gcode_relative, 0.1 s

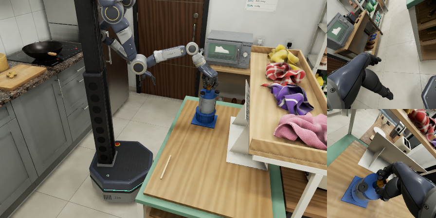R 593 -213 1046, 0 0 -100, 93 -38 0, 21, tips 15 28 125, 24 64 126, 6 65 125, -11 43 56, -22 42 51. L 191 289 797, 0 0 -100, -96 -29 0, 96, tips 15 12 123, 21 -106 124, 4 -106 125, -13 -107 122, -28 -104 102. Base. Camera 370 -1440 1655, -2 85 -53, 100 4 2

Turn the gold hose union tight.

T1 G91 G1 X0.0 Y0.0 Z0.0 A0.0 B0.0 C0.0 S8.0
T1 M100 (thumb) -0.9 -8.1 2.0
T1 M100 (index) 0.8 4.1 1.0
T1 M100 (middle) 0.0 4.1 1.1
